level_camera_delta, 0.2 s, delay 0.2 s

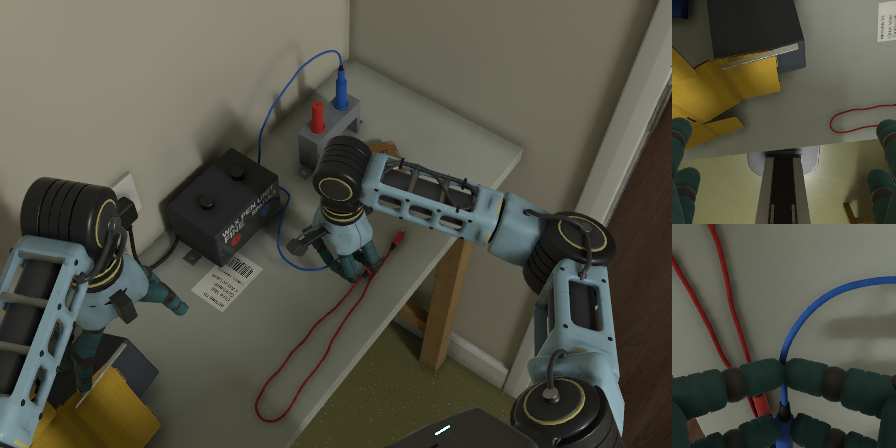R 8 1052 670, 0 100 0, -63 0 78, 0, tips 19 -7 109, 19 7 109, -19 11 108, -19 -10 108. L -238 824 431, 0 100 0, 70 0 71, 112, tips 19 66 131, 19 -66 131, -19 -66 131, -19 66 131. Base. Camera 1093, 0 82 58, 100 0 0

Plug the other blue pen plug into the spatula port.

R512499516500456499500t500504497i500494496m500494496r500506496 L500500500 B500500500
